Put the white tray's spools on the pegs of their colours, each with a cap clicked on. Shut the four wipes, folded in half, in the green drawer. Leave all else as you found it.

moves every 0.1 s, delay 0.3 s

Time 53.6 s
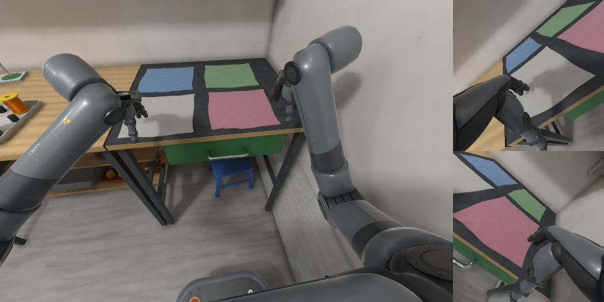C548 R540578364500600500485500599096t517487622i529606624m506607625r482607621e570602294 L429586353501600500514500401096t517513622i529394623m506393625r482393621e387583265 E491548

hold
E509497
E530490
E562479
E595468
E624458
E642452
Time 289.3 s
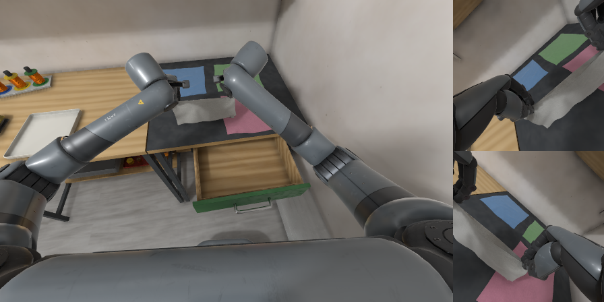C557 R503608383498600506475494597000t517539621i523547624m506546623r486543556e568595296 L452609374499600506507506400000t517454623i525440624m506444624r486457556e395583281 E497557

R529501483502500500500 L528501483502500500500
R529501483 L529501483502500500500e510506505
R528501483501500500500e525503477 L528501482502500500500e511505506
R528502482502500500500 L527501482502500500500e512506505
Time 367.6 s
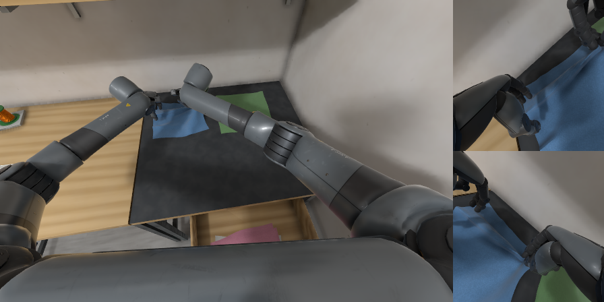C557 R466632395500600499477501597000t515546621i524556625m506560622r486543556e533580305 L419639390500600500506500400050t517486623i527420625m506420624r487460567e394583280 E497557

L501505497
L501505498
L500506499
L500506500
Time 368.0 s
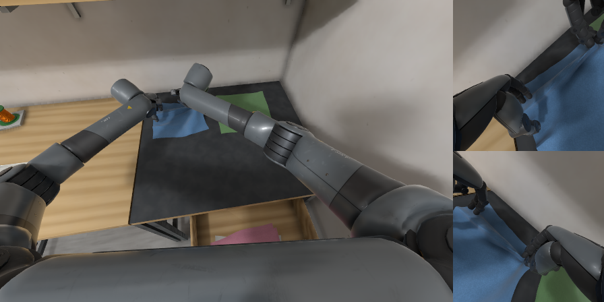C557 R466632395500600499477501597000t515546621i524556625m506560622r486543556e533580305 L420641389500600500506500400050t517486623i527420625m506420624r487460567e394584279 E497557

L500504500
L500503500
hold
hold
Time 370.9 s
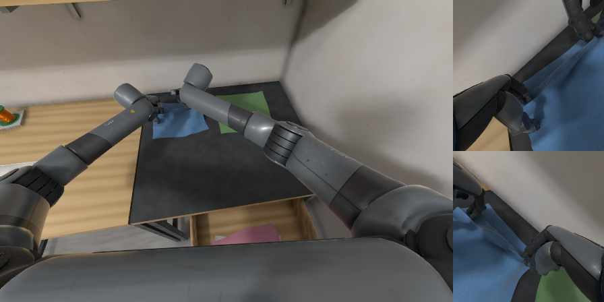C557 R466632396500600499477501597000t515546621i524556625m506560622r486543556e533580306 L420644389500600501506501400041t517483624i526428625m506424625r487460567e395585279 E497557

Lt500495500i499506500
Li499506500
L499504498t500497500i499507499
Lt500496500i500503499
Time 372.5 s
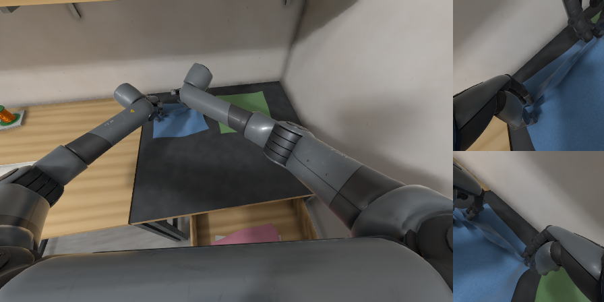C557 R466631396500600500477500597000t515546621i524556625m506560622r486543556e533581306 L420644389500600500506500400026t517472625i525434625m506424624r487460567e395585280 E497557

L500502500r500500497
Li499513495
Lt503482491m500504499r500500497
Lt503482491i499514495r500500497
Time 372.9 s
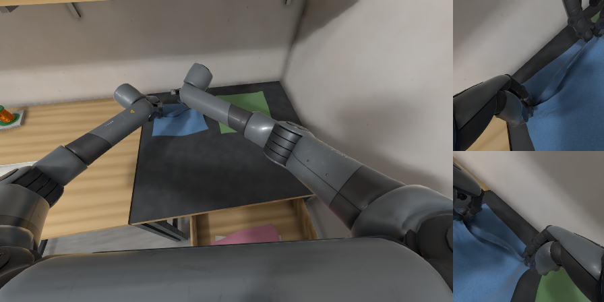C557 R466632395500600499477501597000t515546621i524556625m506560622r486543556e533580305 L420644389500600500506500400000t517455620i525442623m506438621r487459563e395585279 E497557

Lt503481491i499515495m500504499
Lm500504499r500499497
Lt504480491i499515495m500505499
Li499515494
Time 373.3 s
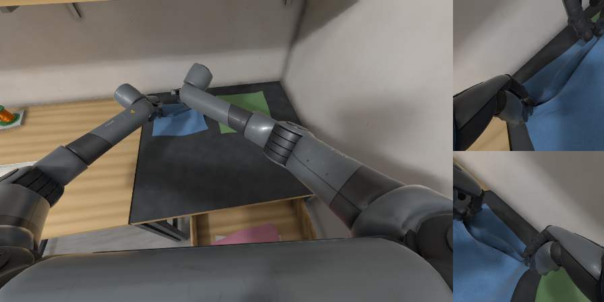C557 R466632396500600499477501597000t515546621i524556625m506560622r486543556e533580306 L420644389500600500506500400000t517454620i525442623m506439621r487459560e395585279 E497557

R500500501 L499501499t504479490i499516494m500506498r500499499
R500499501 L499498499
R500497500 L499493500t504479489i499517493r500499499
R501496500 L500487500t505479489m500506497
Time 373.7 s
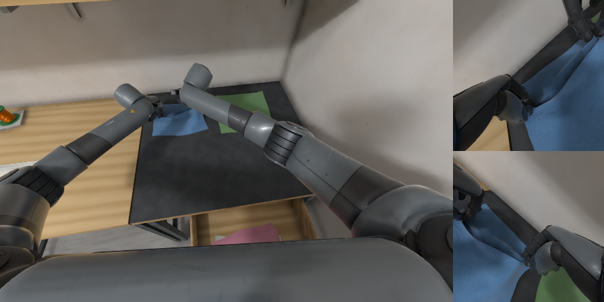C557 R466632396500600500477501597000t515546621i524556625m506560622r486543556e533580306 L420644389500600500506500400000t516454620i524443624m506440622r487458557e395585279 E497557

R501495499 L500484499
R500495499 L500484499
R500495500 L500485499m500506498
R500493500 L499485499
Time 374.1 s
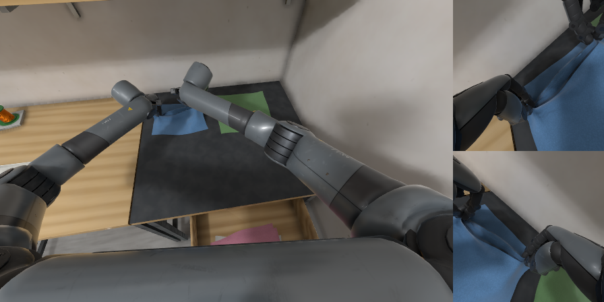C557 R466630395500600499477501597000t515546621i524556625m506560622r486543556e534580305 L420640389500600500506500400000t515452620i524445624m506441621r486457556e394584279 E497557

R500493500 L499485499
R501493499 L500484499
R501493499 L500485499
R501491499 L500485499
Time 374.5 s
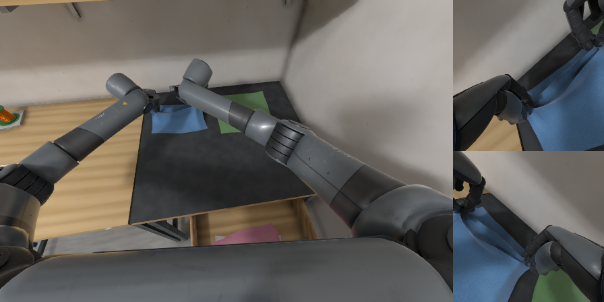C557 R466628395500600499477501597000t515546621i524556625m506560622r486543556e534580306 L419634388500600500506500400000t515452620i524445624m506441622r486457556e392582278 E497557

R500489500 L500485498
R500487500 L500485498
R500486499500499500500 L499485499500499500500
R500486498 L499485499
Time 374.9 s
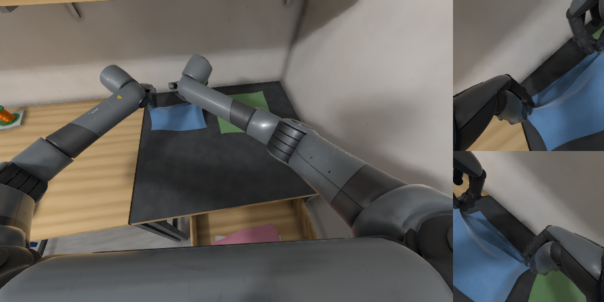C557 R466624395500600500477501597000t515546621i524556625m506560622r486543556e535580306 L419627388500600500506500400000t515452620i524445624m506441622r486457556e391580278 E497557

R501486499 L500485498
R501485500 L500485498
R501485500 L500485498
R500485499 L499485498
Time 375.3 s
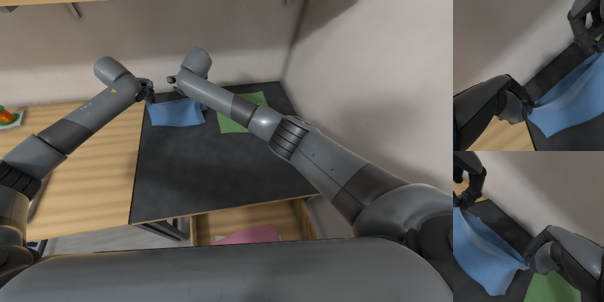C557 R466619395500600499476501597000t515546621i524556625m506560622r486543556e536578307 L419621388500600500507500400000t515452620i524445624m506441622r486457556e389578278 E497557

R500487499 L499486498e496491501
R501488499500499500500 L500487499
R501490499 L500490499
R500493499 L500493499
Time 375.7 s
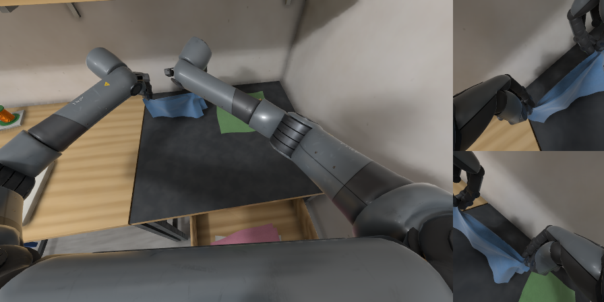C557 R466613395500600500476501597000t515546621i524556625m506560622r486543556e537577308 L419616387500600500507500400000t515452620i524445624m506441622r486457556e388576278 E497557

R500496500 L500496500
L500498500500499500500
hold
hold
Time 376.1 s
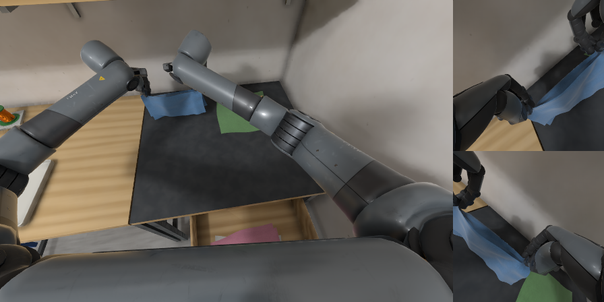C557 R466609394500600500476500597000t515546621i524556625m506560622r486543556e538576309 L419611387500600500507500400000t515452620i524445624m506441622r486457556e387573278 E497557

hold
hold
hold
hold
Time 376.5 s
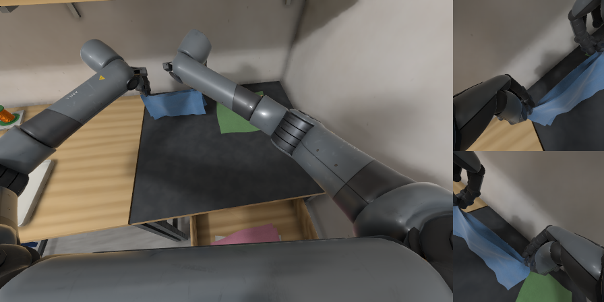C557 R466609394500600499476501597000t515546621i524556625m506560622r486543556e538575309 L419611387500600500507500400000t515452620i524445624m506441622r486457556e387573279 E497557

hold
hold
hold
hold
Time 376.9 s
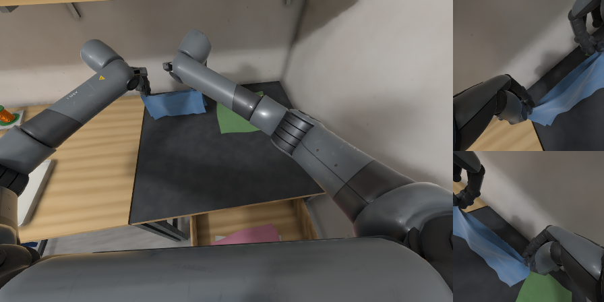C557 R466609394500600499476501597000t515546621i524556625m506560622r486543556e538575309 L419611387500600500507500400000t515452620i524445624m506441622r486457556e387573279 E497557

hold
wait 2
B496500500
B488500499
B477500497
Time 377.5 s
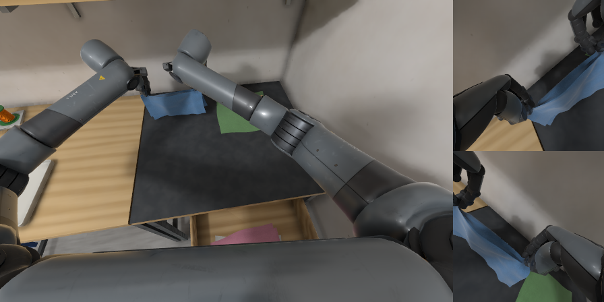C557 R466609394500600499476501597000t515546621i524556625m506560622r486543556e538575309 L419611387500600500507500400000t515452620i524445624m506441622r486457556e387573279 E497557

B467500496
B458500495
B450500494
B442500493
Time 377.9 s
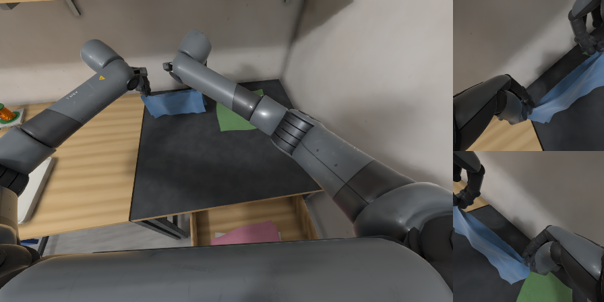C557 R466609394500600499476501597000t515546621i524556625m506560622r486543556e538575308 L419611386500600499507499400000t515452620i524445624m506441622r486457556e387573277 E497557

B437501492
B434501492
B432501492
B431500494
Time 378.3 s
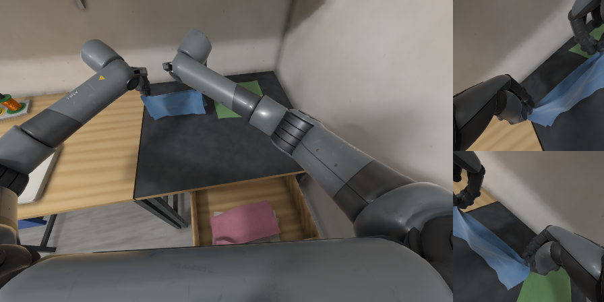C557 R466609394500600499476501597000t515546621i524556625m506560622r486543556e538575308 L419611386500600500507500400000t515452620i524445624m506441622r486457556e387573278 E497557

B431501493
B435501493
B439501493
B446500496
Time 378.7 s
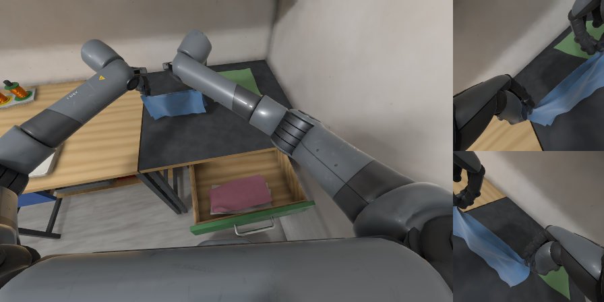C557 R466609394500600499476501597000t515546621i524556625m506560622r486543556e537575309 L419611387500600500507500400000t515452620i524445624m506441622r486457556e387573278 E497557

B452500496
B461500496
B470500496
B481500497
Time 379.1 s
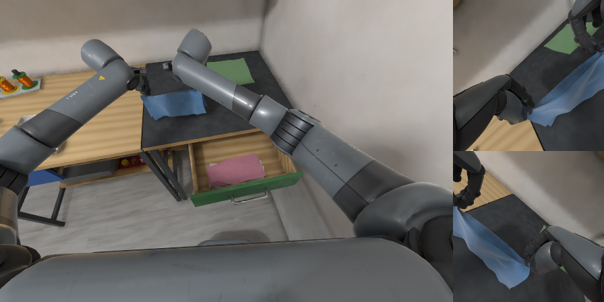C557 R466608394500600500476500597000t515546621i524556625m506560622r486543556e537575309 L419610387500600500507500400000t515452620i524445624m506441622r486457556e387573279 E497557

B491500499
hold
hold
hold
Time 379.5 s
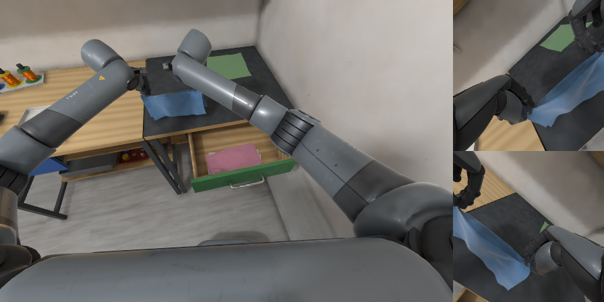C557 R466608395500600500476500597000t515546621i524556625m506560622r486543556e537576310 L419610387500600500507500400000t515452620i524445624m506441622r486457556e387573280 E497557

hold
hold
hold
hold
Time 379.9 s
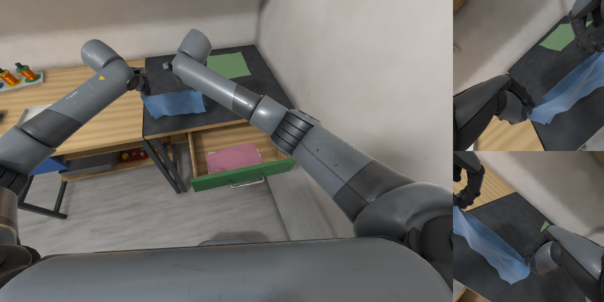C557 R466609394500600499476501597000t515546621i524556625m506560622r486543556e538575308 L419611386500600500507500400000t515452620i524445624m506441622r486457556e387573278 E497557

hold
hold
hold
R506499497 L506499497
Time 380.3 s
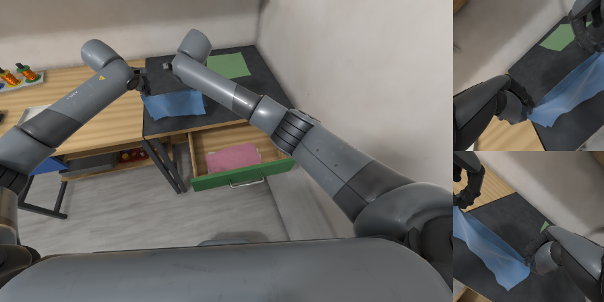C557 R466609394500600499476501597000t515546621i524556625m506560622r486543556e538575309 L419611387500600500507500400000t515452620i524445624m506441622r486457556e387573279 E497557

R512499495 L512499494
R520500492499499500500e524507501 L520499490499499500500
R525499490 L525499488
R528499489499499499500 L527499487499499500500
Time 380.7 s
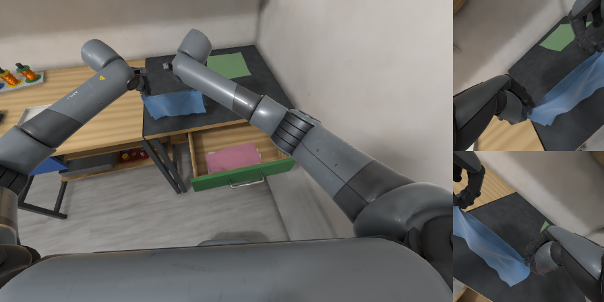C557 R467608394500600500475500597000t515546621i524556625m506560622r486543556e539576309 L420610386500600500507500400000t515452620i524445624m506441622r486457556e387573279 E497557

R528499489498499499500 L527499486499499500500
R527499489 L527498486499499500500
R527499489499499500500 L527498487498499500500
R527499489499498500500 L527498487498499500500
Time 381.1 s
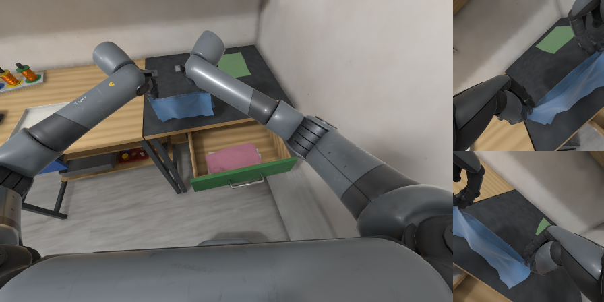C557 R476608390501600499474501597000t515546621i524556625m506560622r486543556e549580308 L429610381501600499509499400000t515452620i524445624m506441622r486457556e388575279 E497557

R527499489498498499500 L527499486499499500500
R527499489 L527499486499498500500
R527499489499499499500 L527499487
R527499489498499500500 L527499487499499500500
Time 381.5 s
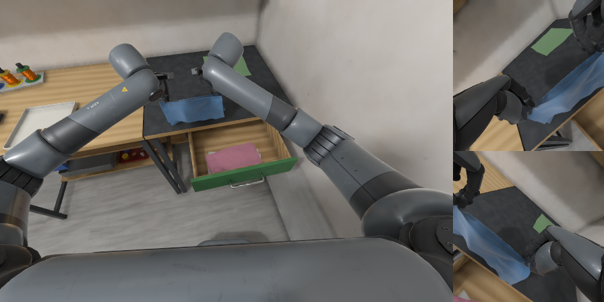C557 R488608385501600497472503596000t515546621i524556625m506560622r486543556e560585305 L441610376501600497510497401000t515452620i524445624m506441622r486457556e391577280 E497557

R527500489498499500500e524503491 L527499487498499500500e509502508
R527500489498498499500 L526499486e509501509
R526501487 L526500486498499500500
R525502485498499499500 L525502484498499500500
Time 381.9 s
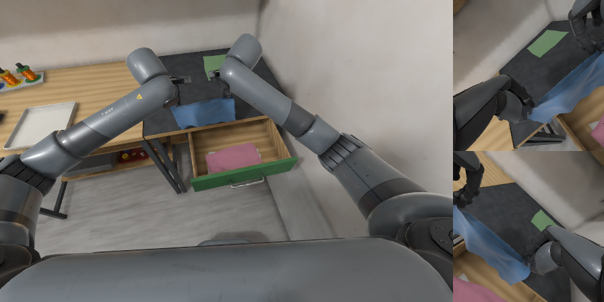C557 R500608380501600495471505596000t515547621i524556625m506560622r486543556e570588301 L453610370501600495512495401000t515452620i524445624m506441622r486457556e394580283 E497557

R524503484497500499500 L524503482497499500500
R522505482497500499500 L521505481497499499500
R520508481496500499500 L520507480497500499500
R519509479496500499500 L518509479496500500500
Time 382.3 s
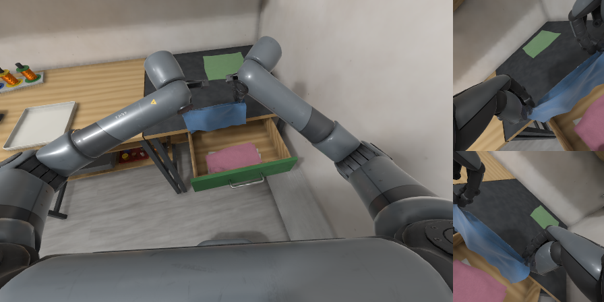C557 R511608374502600493469507595000t515547621i524556625m506560622r486543556e580589296 L464610363501600493514493401000t515452620i524445624m506441622r486457556e399581286 E497557

R518509479496500498500 L517510478496500500500
R517511478495500498500t506523488 L517511478496500499500
R517513479495500498500 L516513479495500499500
R515517480496500498500 L514517480495500500500
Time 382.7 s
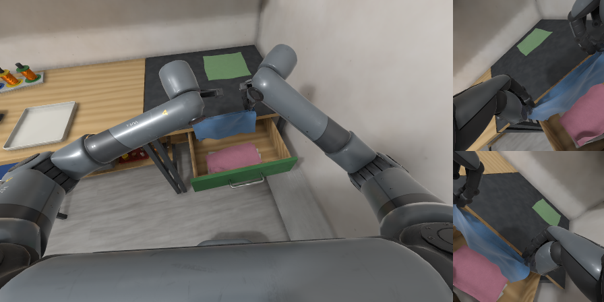C557 R520611366503599489469512594000t515547621i524556625m506560622r486543556e587592289 L473612355502599488514488402000t515452620i524445624m506441622r486457556e402584287 E497557

R512520483497500499500 L512520483497500500500
R508524486498500499500 L507524486498500499500e500507493
R505527489498500499500 L504527489498500499500
R502526491 L502526491498500500500
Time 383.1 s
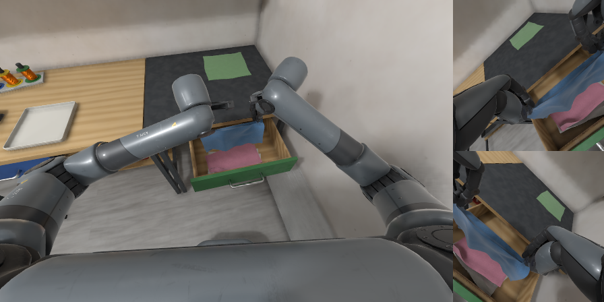C557 R527617357506598483470518594000t515547621i524556625m506560622r486543556e593594282 L480618345503598482514481403000t515452620i524445624m506441622r486457556e406588286 E497557

R502524493498500499500 L502523493
R502519495 L501518495499500500500
R501513496 L501514496
hold
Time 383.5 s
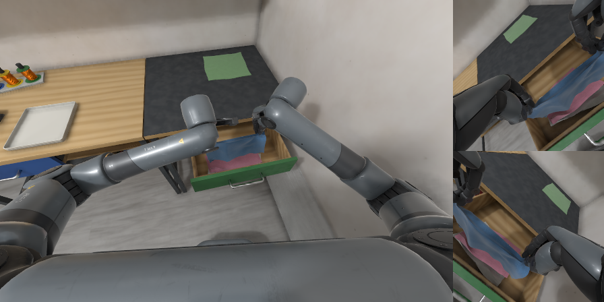C557 R529628352506598480470521593000t515547621i524556625m506560622r486543556e595597275 L483629340503598479514479403000t515452620i524445624m506441622r486457556e406592283 E497557

R500502499
hold
hold
hold
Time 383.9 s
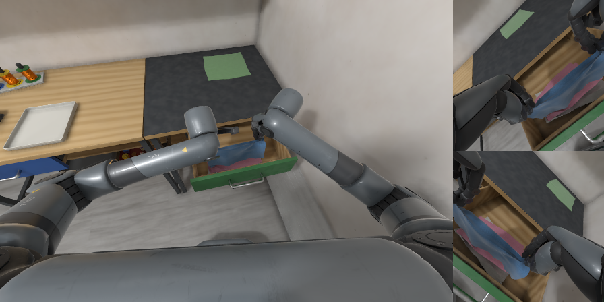C557 R529634350507597479470522593000t515547621i524556625m506560622r486543556e595599273 L483635338503597478514478404000t515452620i524445624m506441622r486457556e406594281 E497557

L499500500
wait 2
R501502500 L500502500
R500504501501500501500 L500505501501500500500
R500507502502499501500 L500508502502500500500
